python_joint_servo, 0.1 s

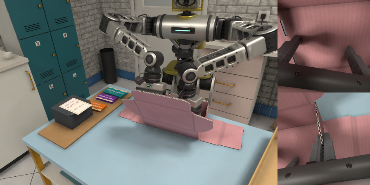R joints 105 14 -115 91 -94 64 -100, 505 -26 47, 33 0 -95, -1 -100 -1, 3. L joints 98 27 -112 89 -82 72 -141, 476 113 15, 1 0 -100, -35 -94 0, 95. Torso joints 359. Base. Camera 1131 250 534, -77 -39 -50, -42 91 -6
right.servo_j([1.833, 0.239, -2.012, 1.583, -1.645, 1.115, -1.752])
right.gripper.move(0.003)
left.servo_j([1.716, 0.471, -1.951, 1.552, -1.428, 1.259, -2.462])
left.gripper.move(0.095)
torso.move(0.359)
base.move(0.000, 0.000, 0.000)

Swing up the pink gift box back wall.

right.servo_j([1.771, 0.216, -2.024, 1.523, -1.622, 1.093, -1.821])
right.gripper.move(0.000)
left.servo_j([1.690, 0.460, -1.965, 1.523, -1.437, 1.244, -2.457])
torso.move(0.357)
